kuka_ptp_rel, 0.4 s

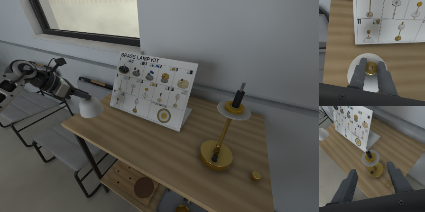R joints 144 74 -85 121 -64 87 28, 341 -234 1230, 61 35 -71, 50 -87 0, 56. L joints 47 55 -23 75 -94 73 -37, 582 387 944, 56 -44 -70, -62 -79 0, 21. Torso joints 359. Base. Head 7 36. Camera 127 11 1248, 80 10 -59, 12 -99 0

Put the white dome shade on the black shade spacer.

L: PTP_REL {A1 11.81, A2 -0.61, A3 -2.05, A4 3.65, A5 -0.34, A6 9.75, A7 7.45}
L: GRIP(13.3)
